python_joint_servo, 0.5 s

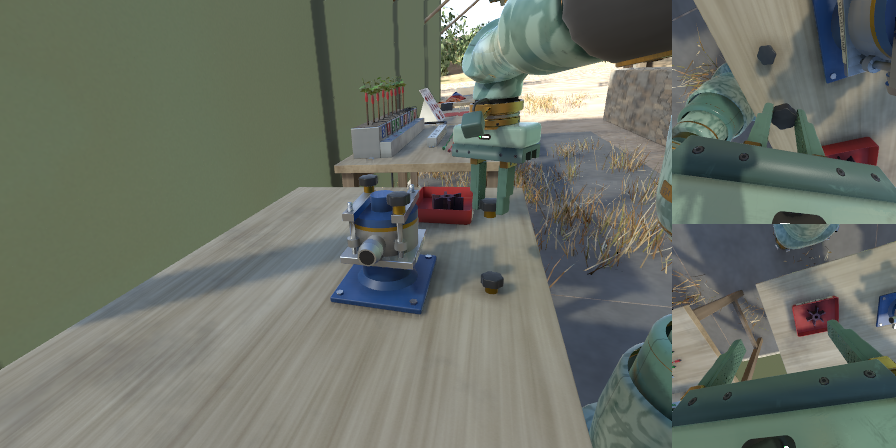R joints 134 53 -97 112 -107 129 -165, 399 -244 369, 0 0 -100, 0 100 0, 110. L joints 91 39 -93 117 -130 103 107, 412 140 116, 0 -1 -100, 87 -50 0, 29. Torso joints 320. Base. Camera 401 707 309, 42 -83 -36, -91 -41 -11
right.servo_j([2.337, 0.927, -1.686, 1.952, -1.874, 2.244, -2.887])
right.gripper.move(0.110)
left.servo_j([1.596, 0.685, -1.629, 2.050, -2.268, 1.800, 1.859])
left.gripper.move(0.029)
torso.move(0.320)
base.move(0.000, 0.000, 0.000)

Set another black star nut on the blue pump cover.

left.servo_j([1.676, 0.613, -1.485, 1.683, -2.257, 2.012, 2.353])
left.gripper.move(0.000)
